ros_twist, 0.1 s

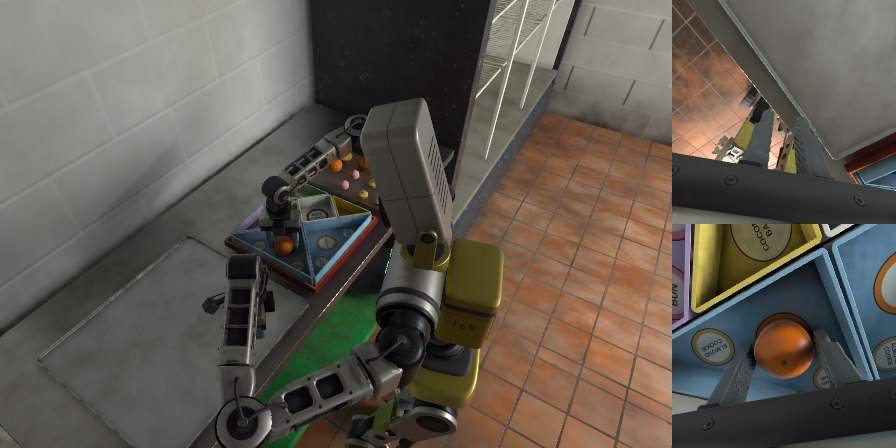R 453 -170 37, 0 0 -100, -97 -23 0, 61. L 369 170 131, 0 0 -100, 43 -90 0, 22. Base. Camera 23 664 1031, 22 -68 -70, -96 -29 -1

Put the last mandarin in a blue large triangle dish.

right_twist: {linear: {x: 0.000, y: 0.000, z: 0.054}, angular: {x: 0.00, y: 0.00, z: 0.00}}
right_gripper: {position: 0.061}
left_twist: {linear: {x: 0.000, y: 0.000, z: 0.000}, angular: {x: 0.00, y: 0.00, z: 0.00}}
left_gripper: {position: 0.022}
cmd_vel: {linear: {x: 0.000, y: 0.000}, angular: {z: 0.00}}
